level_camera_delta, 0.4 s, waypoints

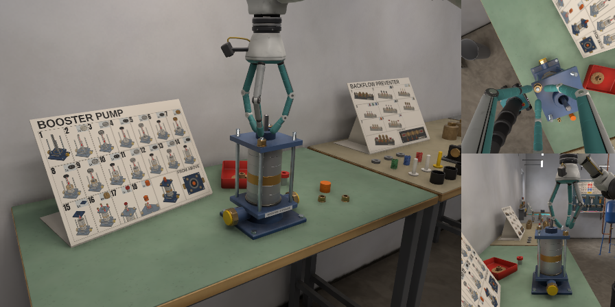R 74 203 807, 0 100 0, 34 0 94, 30, tips 0 -21 200, 19 10 199, -18 11 200. Camera 458, 0 31 95, 100 -1 0

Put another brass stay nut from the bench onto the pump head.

R548457546500428500498t500500500i499500500m501501500
